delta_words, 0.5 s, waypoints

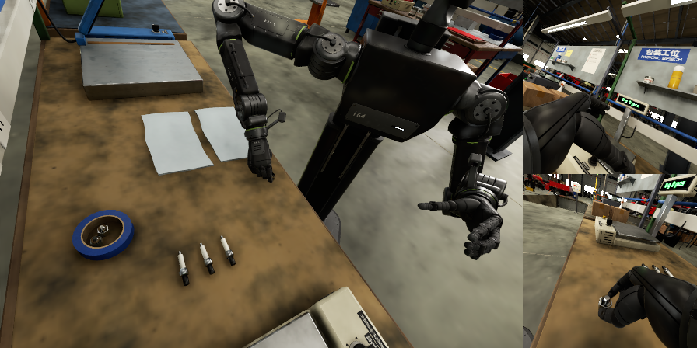R 122 494 470, 43 90 -2, -3 -1 -100, 6, tips 13 27 104, 13 54 105, 5 36 57, -8 34 51, -18 33 46. L 378 286 219, -97 19 -16, -7 41 91, 81, tips 13 10 103, 18 -89 104, 3 -89 105, -11 -90 102, -24 -88 86. Camera 549, 14 72 68, 98 -19 0

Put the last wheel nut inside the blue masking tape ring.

R left 115 up 41 near 64 tipaway 1 cw 10 tipleft 2 close 6t501510497i502489497m500501496r500501498l500502497 L right 0
